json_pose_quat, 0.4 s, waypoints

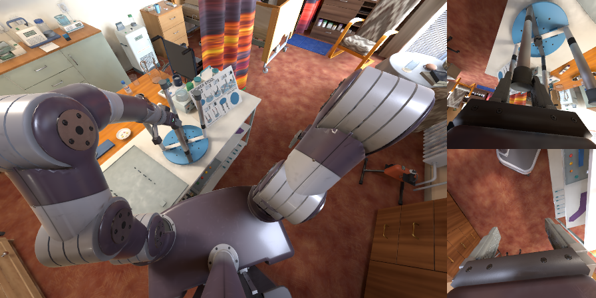R 202 -419 390, -1 0 -100, 85 53 -1, 94. L 480 74 418, 44 -25 -86, 48 88 -1, 42. Base. Camera 4 -20 931, 48 -14 -87, -27 -96 0
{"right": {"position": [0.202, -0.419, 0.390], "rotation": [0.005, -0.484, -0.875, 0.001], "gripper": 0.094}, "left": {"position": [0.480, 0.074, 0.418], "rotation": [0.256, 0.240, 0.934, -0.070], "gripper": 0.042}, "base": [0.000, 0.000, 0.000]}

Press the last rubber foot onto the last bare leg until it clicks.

{"right": {"position": [0.203, -0.419, 0.390]}, "left": {"position": [0.481, 0.074, 0.410], "rotation": [0.256, 0.239, 0.934, -0.070], "gripper": 0.055}}
